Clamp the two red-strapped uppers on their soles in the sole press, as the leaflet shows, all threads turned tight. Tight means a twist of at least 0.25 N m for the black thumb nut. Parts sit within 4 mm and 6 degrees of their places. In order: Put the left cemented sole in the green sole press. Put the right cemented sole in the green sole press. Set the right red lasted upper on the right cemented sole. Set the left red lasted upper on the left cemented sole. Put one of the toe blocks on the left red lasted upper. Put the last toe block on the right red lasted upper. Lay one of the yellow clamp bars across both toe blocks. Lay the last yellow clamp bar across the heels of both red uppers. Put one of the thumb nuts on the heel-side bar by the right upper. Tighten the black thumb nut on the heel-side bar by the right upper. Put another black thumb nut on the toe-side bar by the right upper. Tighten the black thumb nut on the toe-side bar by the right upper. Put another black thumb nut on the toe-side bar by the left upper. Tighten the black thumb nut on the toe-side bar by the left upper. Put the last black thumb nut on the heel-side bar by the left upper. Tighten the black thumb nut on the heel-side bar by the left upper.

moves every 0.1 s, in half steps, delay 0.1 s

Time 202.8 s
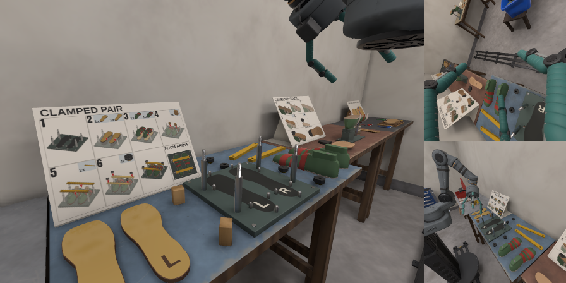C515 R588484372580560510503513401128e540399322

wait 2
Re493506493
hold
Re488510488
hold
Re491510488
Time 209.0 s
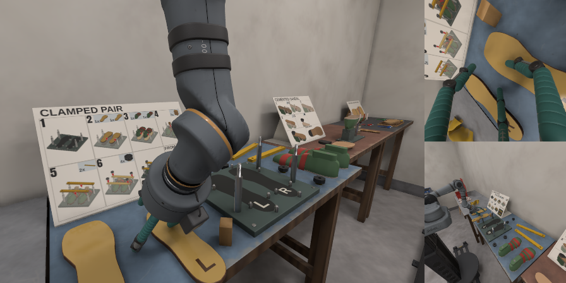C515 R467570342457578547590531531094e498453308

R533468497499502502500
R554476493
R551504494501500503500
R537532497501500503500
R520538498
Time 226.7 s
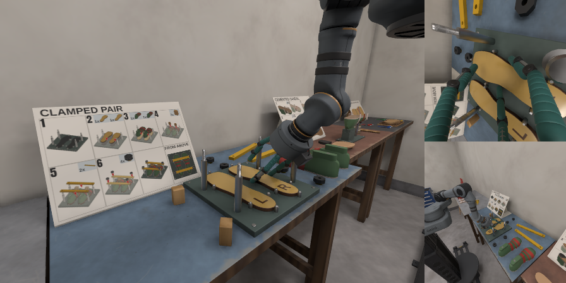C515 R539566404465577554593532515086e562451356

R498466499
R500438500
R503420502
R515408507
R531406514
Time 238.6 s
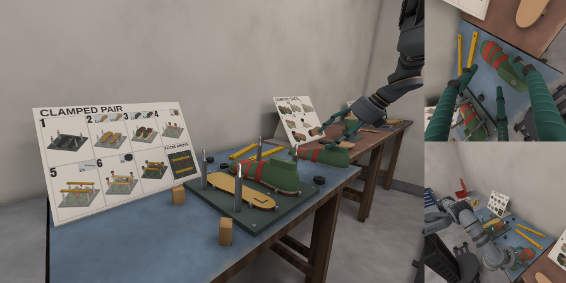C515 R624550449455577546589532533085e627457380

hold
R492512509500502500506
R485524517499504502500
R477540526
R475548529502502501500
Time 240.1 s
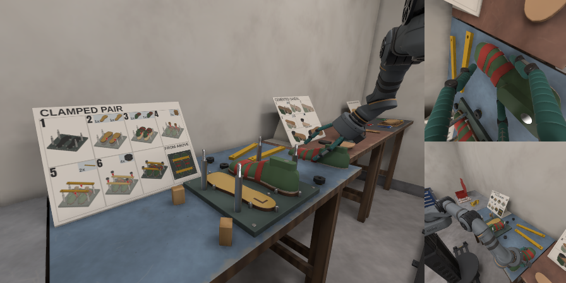C515 R615567459456576547589533531091e623473386

hold
hold
hold
hold
hold
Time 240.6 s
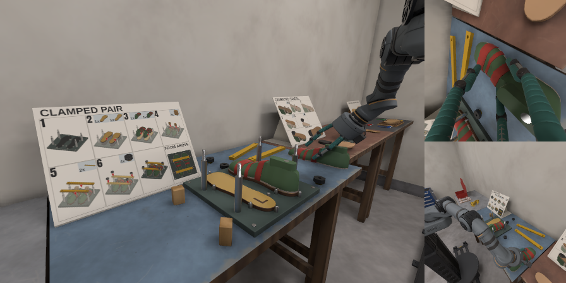C515 R615567459456576547589533531070e623473386

hold
R500496500
R500482500
R500460500e492468498
R500432500
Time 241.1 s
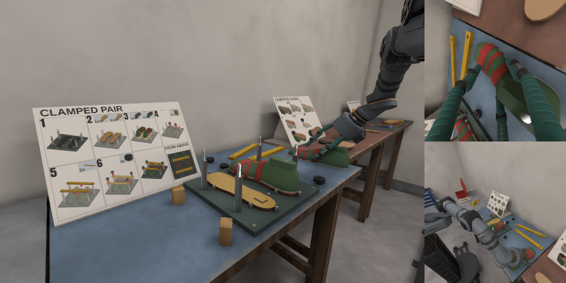C515 R615565459456576547589533531069e622470385

R493408493
R477400481
R459402468
R441414455
R430426446
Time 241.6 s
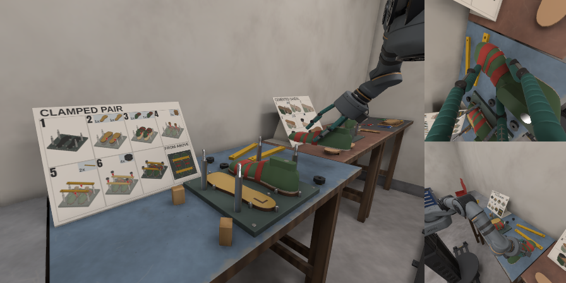C515 R609542454457576548590532530069e613445380

R420442439
R415452436
R414460433
R412466432e430450453
R411474431
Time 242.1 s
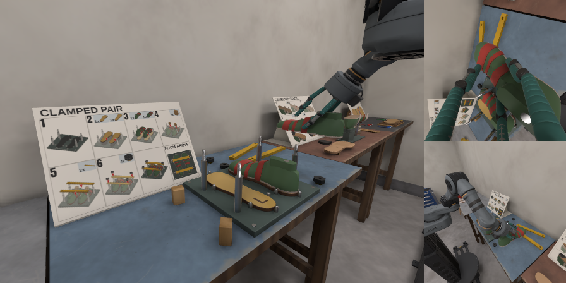C515 R588528438457576548590532530069e595427368

R409480430
R410486429498498499500
R410490429
R410492429
R410496429
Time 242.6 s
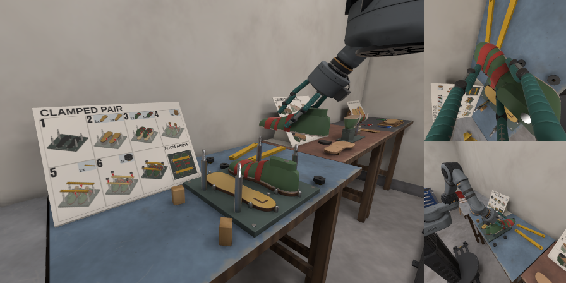C515 R563524419457576548590532530069e577417355

R409502430
R409506430
R412512430
R414516431497496501500
R415524432
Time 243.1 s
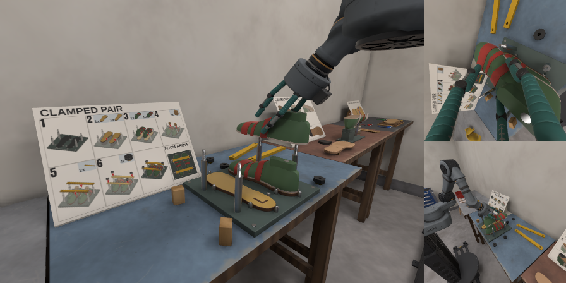C515 R539527401457576548590532531069e561416344

R416532434
R421546438
R433558445
R459572463
R483580482
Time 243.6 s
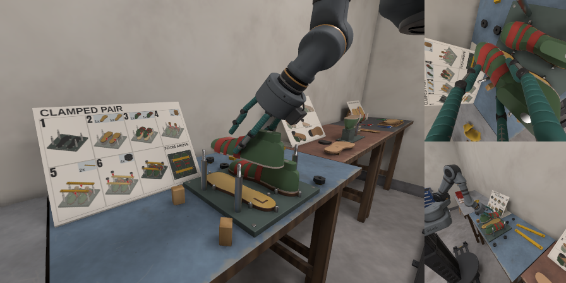C515 R518540385456577547589532532069e549427341

R496566495
R500544500
R503518499
R503502499
hold
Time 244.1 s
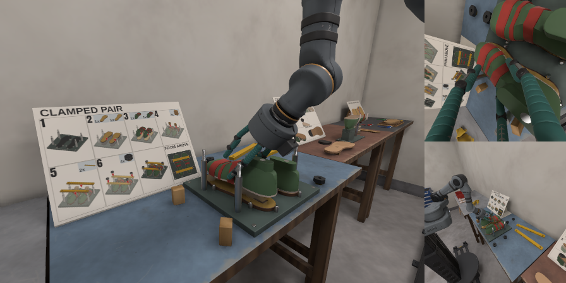C515 R516553384456577546589532532069e549438345

hold
hold
hold
R501506498503500499500
R500518500504500498500
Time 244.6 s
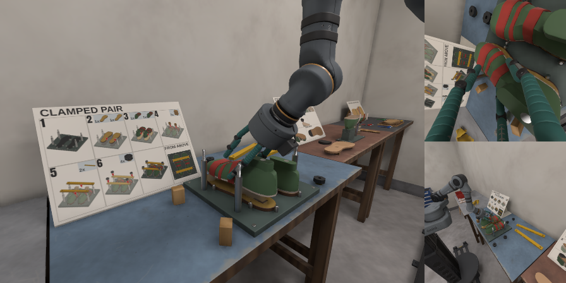C515 R517554384456577547589532532069e549439346

R501524498
R501524498
R501518498
R501514498
hold
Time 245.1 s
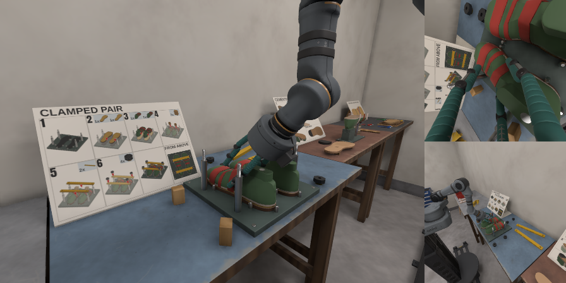C515 R517560384456577547589531532069e548445347

hold
R500504500501500498515
hold
hold
hold
